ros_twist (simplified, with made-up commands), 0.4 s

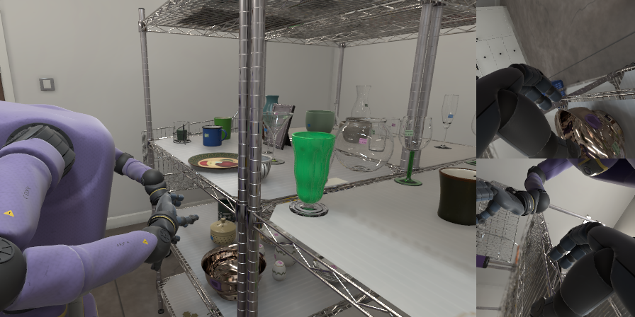R 403 -243 323, 90 39 -21, -29 87 41, 54, tips 17 5 106, 26 75 107, 7 75 107. L 436 -72 173, 67 -41 -62, 67 69 27, 54, tips 17 -5 106, 26 -75 107, 7 -75 107. Camera 166 -955 643, 47 85 -24, 88 -48 1

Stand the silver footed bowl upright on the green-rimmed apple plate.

right_twist: {linear: {x: 0.023, y: -0.037, z: -0.141}, angular: {x: 0.18, y: 0.54, z: -0.42}}
right_gripper: {position: 0.055}
right_thumb: {thumb_x: 0.000, thumb_y: 0.000, thumb_z: 0.000}
right_index: {index_x: 0.000, index_y: 0.000, index_z: 0.000}
right_middle: {middle_x: 0.000, middle_y: 0.000, middle_z: 0.000}
left_twist: {linear: {x: 0.075, y: -0.011, z: -0.060}, angular: {x: -0.35, y: 0.43, z: 0.42}}
left_gripper: {position: 0.055}
left_thumb: {thumb_x: 0.000, thumb_y: 0.000, thumb_z: 0.000}
left_index: {index_x: 0.000, index_y: 0.000, index_z: 0.000}
left_middle: {middle_x: 0.000, middle_y: 0.000, middle_z: 0.000}
